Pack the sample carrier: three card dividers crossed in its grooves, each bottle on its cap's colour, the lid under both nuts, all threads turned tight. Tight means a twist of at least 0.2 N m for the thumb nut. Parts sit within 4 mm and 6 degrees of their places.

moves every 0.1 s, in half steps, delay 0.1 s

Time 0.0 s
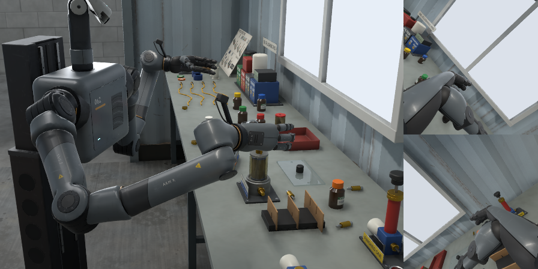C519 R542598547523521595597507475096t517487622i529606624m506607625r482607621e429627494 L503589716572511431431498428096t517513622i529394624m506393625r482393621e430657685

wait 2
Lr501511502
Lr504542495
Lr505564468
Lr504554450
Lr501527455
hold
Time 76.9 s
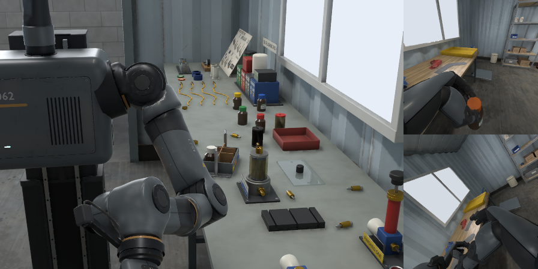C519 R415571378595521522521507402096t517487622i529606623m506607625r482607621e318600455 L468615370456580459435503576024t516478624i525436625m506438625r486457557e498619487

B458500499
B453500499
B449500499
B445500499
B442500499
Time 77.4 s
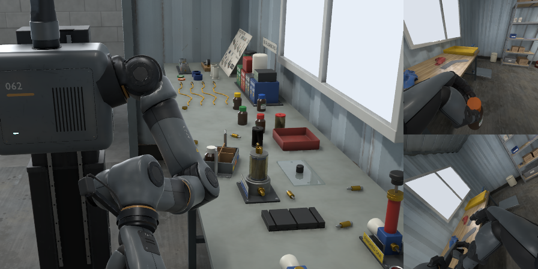C519 R412571401595521522521507402096t517487622i529606623m506607625r482607621e315600479 L465615394456580459435503576024t516478624i525436625m506438625r486457557e495619510

B438500499
B435500499
B432500499
B430500499
B429500499
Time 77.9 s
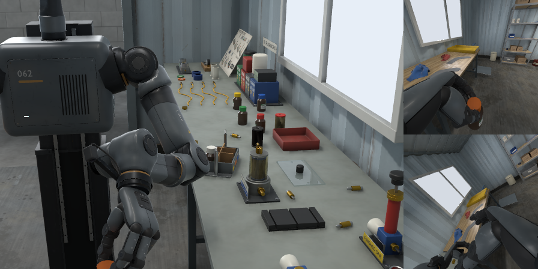C519 R406571436595521521520507402096t517487622i529606623m506607625r482607621e310600514 L459615428455580459436503576024t516478624i525436625m506438625r486457557e490619544

B428500499
B427500499
B427500499
B428500499
Lt504472492m500514494 B428500499
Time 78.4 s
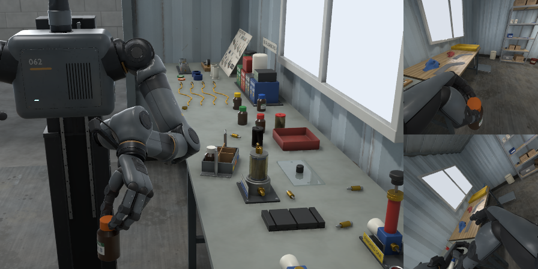C519 R400571475595521521520507402096t517487622i529606623m506607625r482607621e304600554 L453615467455580460436503577024t516478624i525436625m506438625r486457557e484619583

B429500499
B431500499
B434500499
B436500499
B439500499
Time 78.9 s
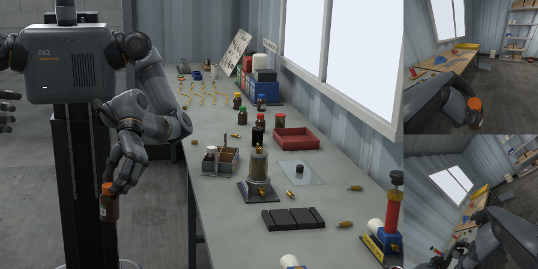C519 R395571514595521521520507402096t517487622i529606623m506607625r482607621e299600592 L448615505455580460436503577024t517478624i525436625m506439625r486457557e479619621

B443500499
B447500499
B451500499
B456500500
B461500500
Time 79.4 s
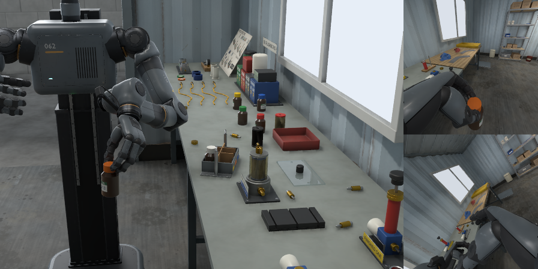C519 R390571544596521520519507402096t517487622i529606623m506607625r482607621e294600623 L443615536455580460436503577024t517478624i525436625m506439625r486457557e475619652

B465500500
B470500499
B476500499
B482500500
B488500500
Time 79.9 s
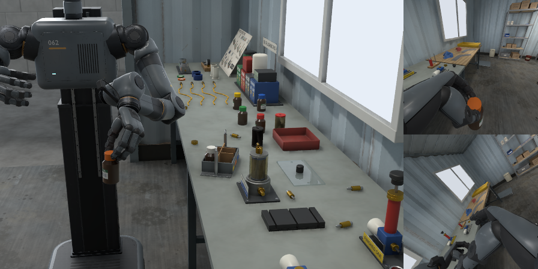C519 R388571563596521520519507402096t517487622i529606623m506607625r482607621e292600641 L441615554455580460436503577024t517478624i525436625m506439625r486457557e473619669

B494500500
B498500503
B500500510
B500500521
B500500533
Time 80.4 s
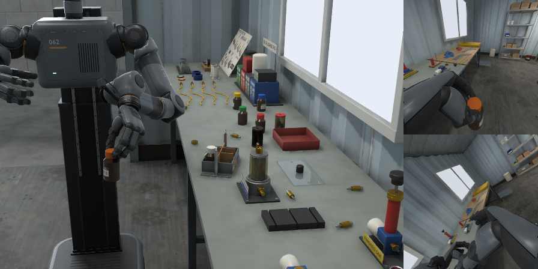C519 R388571565595521521520507402096t517487622i529606623m506607625r482607621e292600644 L441615557455580460436503577024t517478624i525436625m506439625r486457557e473619673

L504498504 B500500544
R506498501 B500500552
L504500502 B500500559
R502500502 B500500565
B500500571
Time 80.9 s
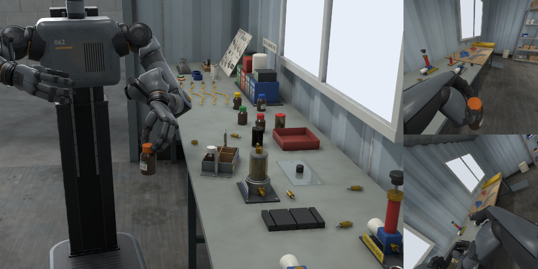C519 R415571568591521537536507407096t517487622i529606623m506607625r482607621e306600629 L468615570463580453424503565024t517478624i525436625m506439625r486457557e479619689

B500500575
L502498504 B500500578
B500500580
Lt502472491i499513496m500513493 B500500580
B500500578
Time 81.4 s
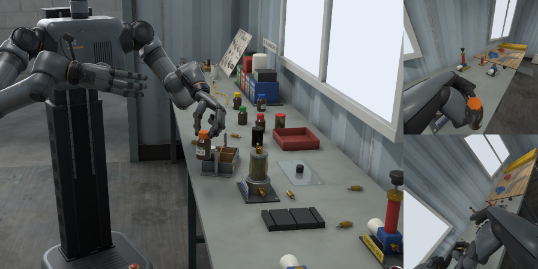C519 R456571583577521561561507421096t517487622i529606623m506607625r482607621e335600611 L507615600478580444409503541024t517478624i525436625m506439625r486457557e484619718

B500500574
B500500569
B500500563
L498500498 B500500555
B500500547
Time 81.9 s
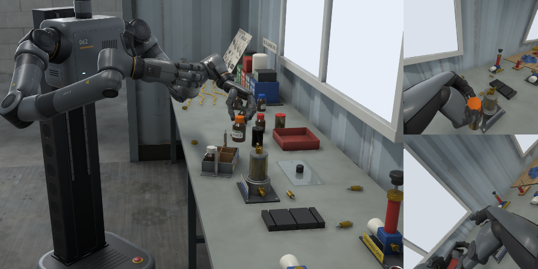C519 R490571608557521579580507441096t517487622i529606623m506607625r482607621e366600602 L535615638494580440401503514024t517478623i525435625m506438625r486457557e481619745

R498500498 L498498498 B500500537
L498498498 B500500527
B500500517
R496500496 L498498496
hold
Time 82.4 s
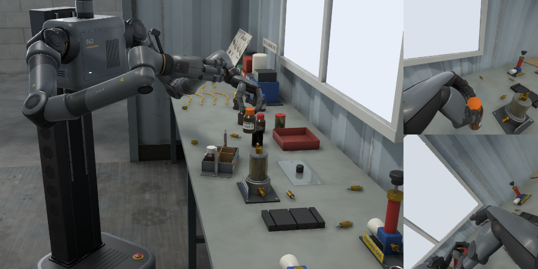C519 R504571623546521586587507451096t517487622i529606623m506607625r482607621e382600601 L545615658501580440400503501024t517478623i525435625m506438625r486457557e476619757

hold
hold
hold
hold
L484512503500506500500
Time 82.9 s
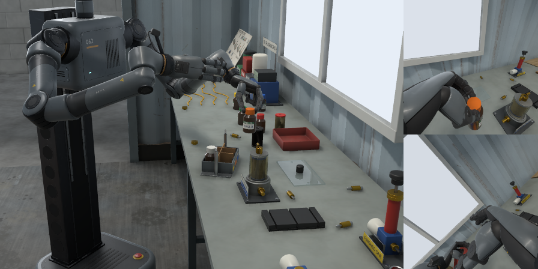C519 R504571623546521586587507451096t517487622i529606623m506607625r482607621e381600601 L544615658502580440400503501024t517478623i525435625m506438625r486457557e477619757

L468526505500512500500
L452538508500516498500
L445544511500520498500
L447544508502520498500
L456538508502518500500
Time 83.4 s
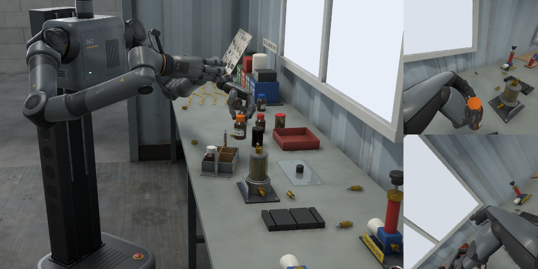C519 R504571623546521586587507451096t517487622i529606623m506607625r482607621e381600601 L535623659495580440401504513024t517478623i525435625m506438625r486457557e471623764

L470526504500512500500
L484514501500508500500
L492506501
L494504502
hold
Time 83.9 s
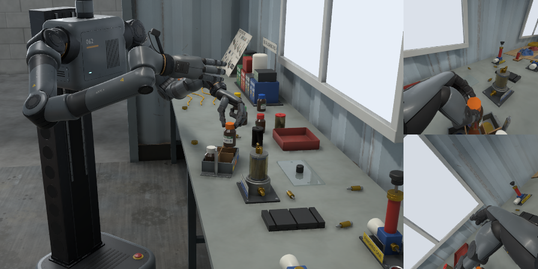C519 R504571623546521586587507452096t517487622i529606623m506607625r482607621e381600601 L528629660490580442403505523024t517478623i525435625m506438625r486457557e467624769

L498500500
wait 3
Lt502473492m500514493
L498500500
L498510500
L500520500
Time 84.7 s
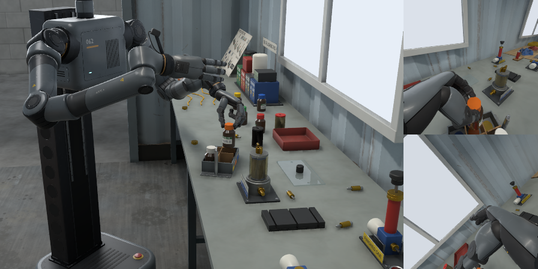C519 R504571623546521586587507451096t517487622i529606623m506607625r482607621e381600601 L527630660490580441403505523024t517478624i525435625m506438625r486457557e466625769

L500526500
L498526500
L496522502
L496518502502500500500
L496518500
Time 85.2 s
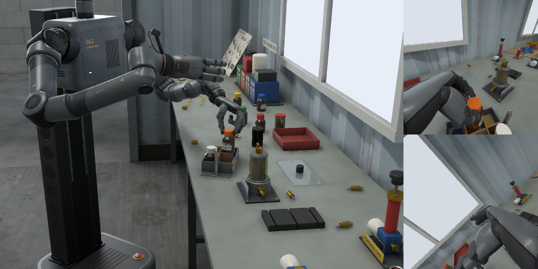C519 R504571623546521586587507451096t517487622i529606623m506607625r482607621e381600601 L527636660490580441403504523024t517478624i525435625m506438625r486457557e464626770

L496520500
L498524500
L500526500
L502528500e497500506
L500530500
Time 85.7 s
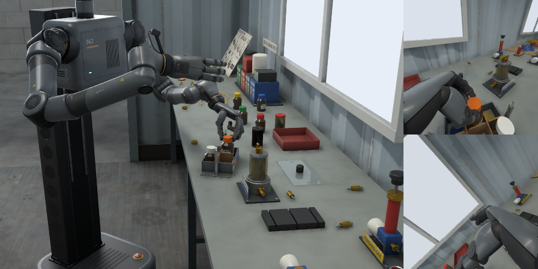C519 R504571623546521586587507451096t517487622i529606623m506607625r482607621e381600601 L526643660490581442403504523024t517478624i525435625m506438625r486457557e462627770

L500526502
L500518500
L500508500
hold
hold
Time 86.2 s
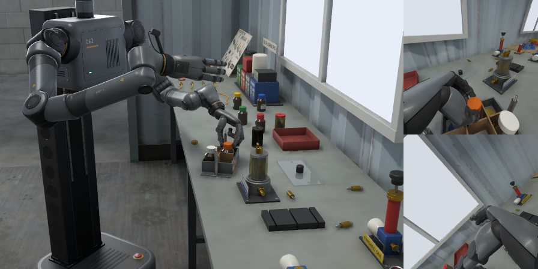C519 R504571623546521586587507451096t517487622i529606623m506607625r482607621e381600601 L526648660490581442403504523024t517478624i525435625m506438624r486457557e461627770

Lt501479495i499510497m500511495
Lt500493499i500504499m500504499
L500500500t500501500i500499500m500499500
L500496500t500501500m500498500
L500476500t500501500i500498500m500498500
L502456506t500502500i500498500m500498500
L510450529500490500500t500504500i501493500m500493500r500501502
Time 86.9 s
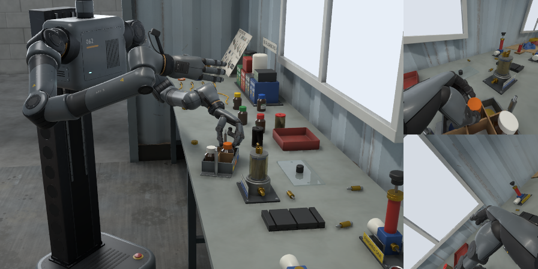C519 R504571623546521586587507451096t517487622i529606623m506607625r482607621e381600601 L526646660490581442403504523029t517480624i525433625m506436625r486457557e461627770

L521454558500478500500t500508500i501489500m500486500r500501505
L529468584498470500500t500512500i501485500m500482500r500503506
L534482598498464502500t500514500i501484500m500482500r500502506e467504541
L535490603500462502500t500508500r500501505e467502539
L535494603500462502500r500500504e465502533
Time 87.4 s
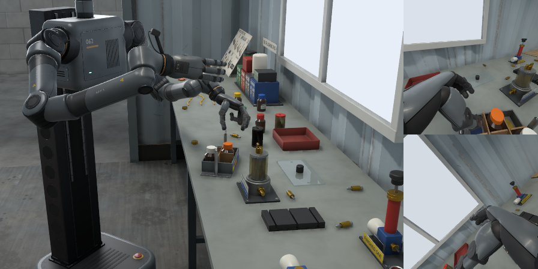C519 R504571623546521586587507452096t517487622i529606623m506607625r482607621e381600601 L533636678502580440400504502057t517491624i527418625m506418625r487460562e457627778

L537496603500462502500e464502529
L537496603500464500500e468502525
L535498603500464500500e470502521
L535500603500462500500e473500516
L535500603500462502500e477500512
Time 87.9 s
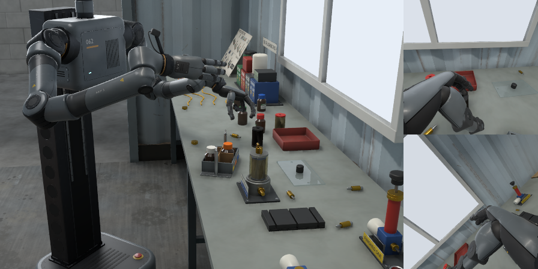C519 R504571623546521586587507452096t517487622i529606623m506607625r482607621e381600601 L543635707521580444406502467067t517495624i527412625m506412625r487460566e448628785

L535502603500462502500e481500508
L535504603500462500500e484502505
L537504603500462500500e488502505
L534504601498462500500e494500502
L534506600498464500500e498500500
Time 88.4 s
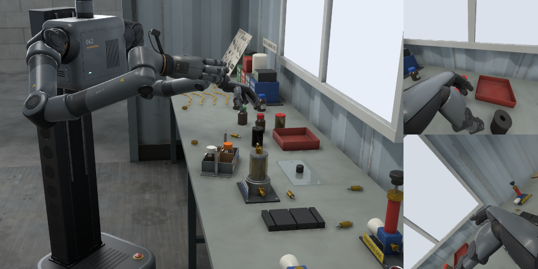C519 R504571623546521586587507452096t517487622i529606623m506607625r482607621e381600601 L553635736539580454423501436067t517495624i527412625m506412625r487460566e442628788

L529510584500468500500e502502498
L524512566500474500500
L514512543500482500500
L508510525502488500500
L503506512
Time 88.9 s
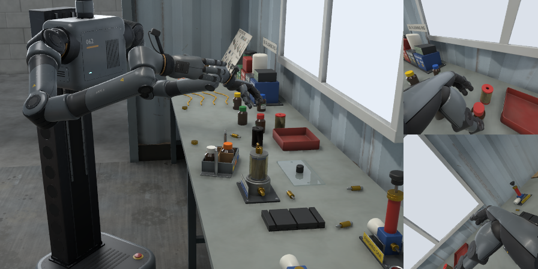C519 R504571623546521586587507451096t517487622i529606623m506607625r482607621e381600601 L560638757549579465443499418067t517495624i527412625m506412625r487460566e442628788

L502504504500498500500
hold
hold
hold
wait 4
L506510496t500496500i500503500m500505500
